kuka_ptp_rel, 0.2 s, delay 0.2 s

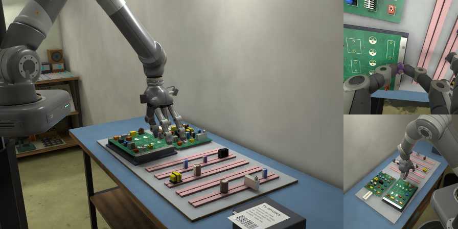R joints -65 35 -41 123 27 38 36, 458 203 905, 4 -4 -100, 67 -74 6, 8, tips 0 -17 175, 30 95 176, 0 14 177, -30 94 176. Torso joints 800. Base. Camera 580 -985 1301, -6 96 -27, 100 5 -3

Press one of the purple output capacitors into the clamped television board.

PTP_REL {A1 -5.46, A2 0.74, A3 -2.23, A4 2.69, A5 4.00, A6 -0.03, A7 11.16}
GRIP(0.0)
